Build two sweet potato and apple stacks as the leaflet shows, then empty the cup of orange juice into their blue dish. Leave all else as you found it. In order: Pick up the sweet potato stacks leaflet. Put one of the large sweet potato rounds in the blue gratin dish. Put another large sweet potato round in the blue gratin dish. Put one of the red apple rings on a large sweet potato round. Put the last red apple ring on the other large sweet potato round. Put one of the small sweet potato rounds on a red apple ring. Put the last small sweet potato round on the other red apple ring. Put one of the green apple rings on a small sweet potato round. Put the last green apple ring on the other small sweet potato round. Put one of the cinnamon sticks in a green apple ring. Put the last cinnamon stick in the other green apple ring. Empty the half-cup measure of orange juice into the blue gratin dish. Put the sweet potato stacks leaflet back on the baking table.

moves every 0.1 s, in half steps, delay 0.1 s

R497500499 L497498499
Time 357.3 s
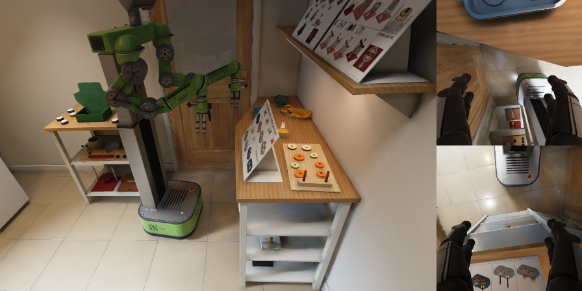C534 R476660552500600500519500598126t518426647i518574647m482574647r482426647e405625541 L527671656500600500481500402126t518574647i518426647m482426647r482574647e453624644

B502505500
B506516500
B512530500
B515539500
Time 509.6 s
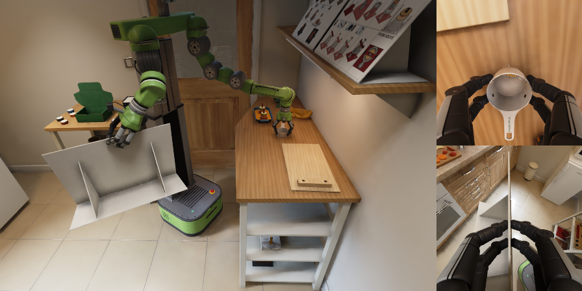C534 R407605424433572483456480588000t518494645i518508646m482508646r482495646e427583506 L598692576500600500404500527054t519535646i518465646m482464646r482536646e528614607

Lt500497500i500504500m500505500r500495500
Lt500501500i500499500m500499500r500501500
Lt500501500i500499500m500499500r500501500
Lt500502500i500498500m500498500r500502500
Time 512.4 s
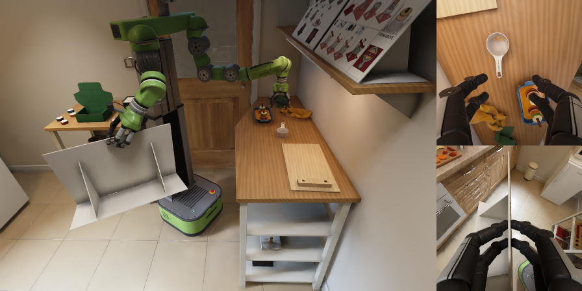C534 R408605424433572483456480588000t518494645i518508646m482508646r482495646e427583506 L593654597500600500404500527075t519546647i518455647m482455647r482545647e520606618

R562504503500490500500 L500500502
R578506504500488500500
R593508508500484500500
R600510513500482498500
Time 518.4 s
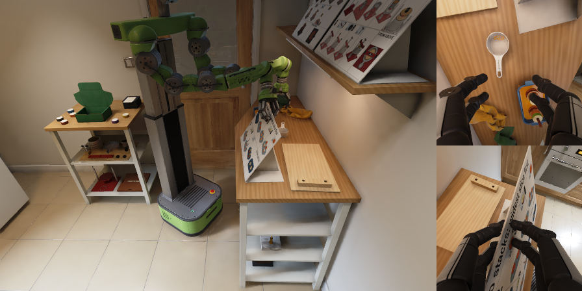C534 R564638521505581441405486473003t518490647i518510645m482511645r482491647e484597555 L594655598500600500404500527075t519546647i518455647m482455647r482545647e520606618

Rt500489500i500514501m500513501r500487500
Rt500487500i500519501m500518501r500486500
Ri500512501m500512501
Ri500504501m500504500
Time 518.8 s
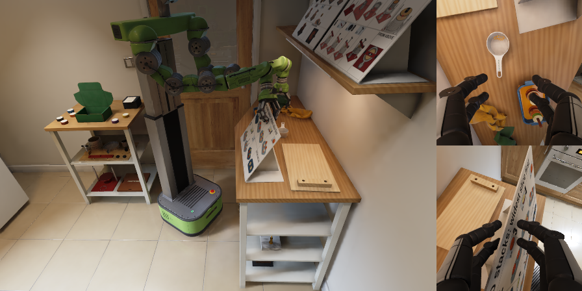C534 R564638520505581441405486473030t518478647i518524646m482524646r482479647e483598555 L594655597500600500404500527075t519546647i518455647m482455647r482545647e520606618

hold
R496494501
R505476503
R514452508
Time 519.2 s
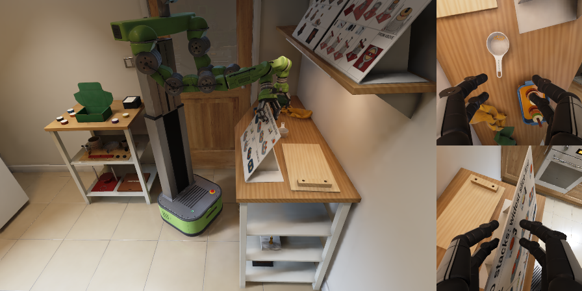C534 R564638521505581441405486473034t518475647i518526647m482526646r482475647e483598555 L594655597500600500404500527075t519546647i518455647m482455647r482545647e520606618

R522426512
R522412512
R493414493502506500500
R456428469500510500500
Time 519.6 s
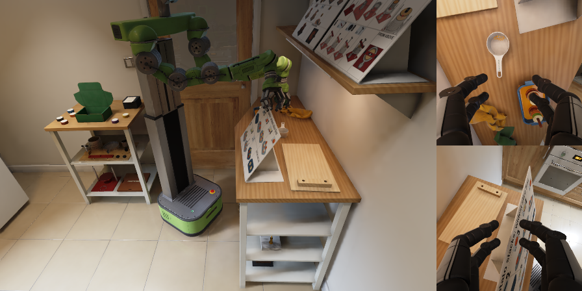C534 R569625523505581441405486473034t518475647i518525647m482526646r482475647e488586556 L594655597500600500404500527075t519546647i518455647m482455647r482545647e520606618

R428442452500514500500
R420452447500516500500
R427464454500514500500
R445474465500510500500
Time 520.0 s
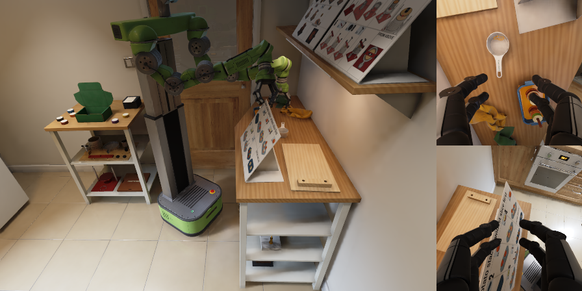C534 R555611513500581441402487482034t518475647i518525647m482526646r482475647e482583552 L594655597500600500404500527075t519546647i518455647m482455647r482545647e520606618

R468484481
R487494494498504502500
hold
hold
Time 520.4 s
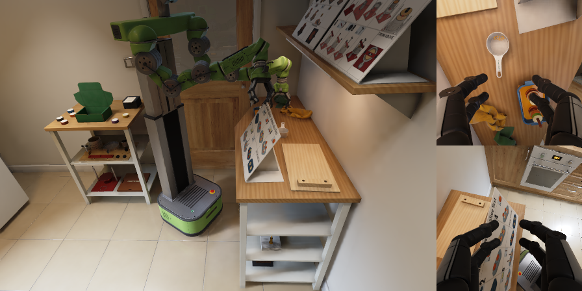C534 R550608510498581441402487486034t518475647i518525647m482526646r482475647e478583550 L594655598500600500404500527075t519546647i518455647m482455647r482545647e520606618

hold
hold
R493500497
R491500495
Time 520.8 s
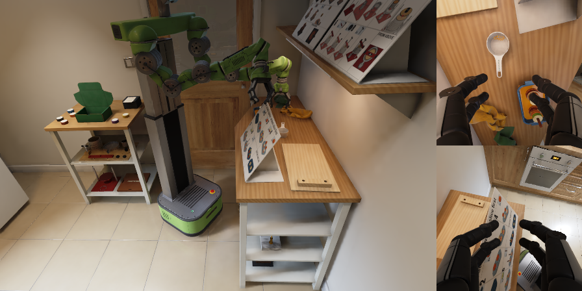C534 R550608510497581441402486486034t518475647i518525647m482526646r482475647e478582550 L594655597500600500404500527075t519546647i518455647m482455647r482545647e520606618

R491498495
hold
hold
hold
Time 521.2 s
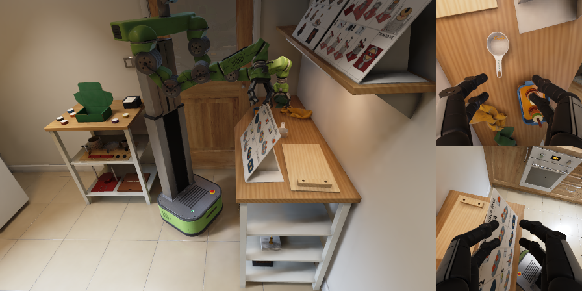C534 R549608509497581441402486486034t518475647i518525647m482526646r482475647e478583550 L594655597500600500404500527075t519546647i518455647m482455647r482545647e520606618

hold
hold
hold
hold
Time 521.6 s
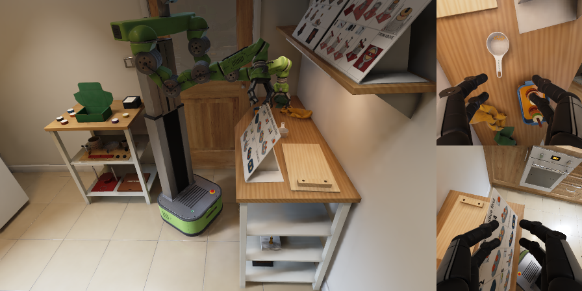C534 R549608509497581441402486486034t518475647i518525647m482526646r482475647e478583550 L594655597500600500404500527075t519546647i518455647m482455647r482545647e520606618

hold
hold
hold
hold
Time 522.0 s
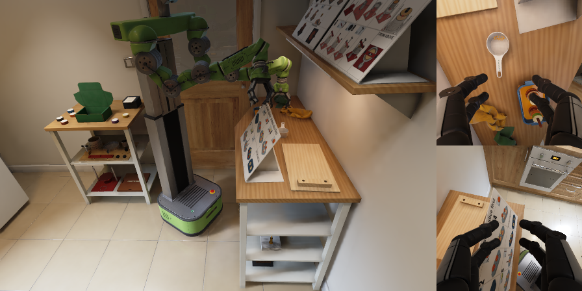C534 R549608509497581441402486486034t518475647i518525647m482526646r482475647e478583550 L594655597500600500404500527075t519546647i518455647m482455647r482545647e520606618

hold
hold
hold
hold
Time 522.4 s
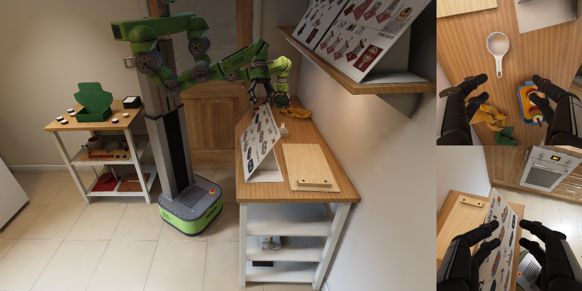C534 R549608509497581441402486486034t518475647i518525647m482526646r482475647e478583550 L594655597500600500404500527075t519546647i518455647m482455647r482545647e520606618

done
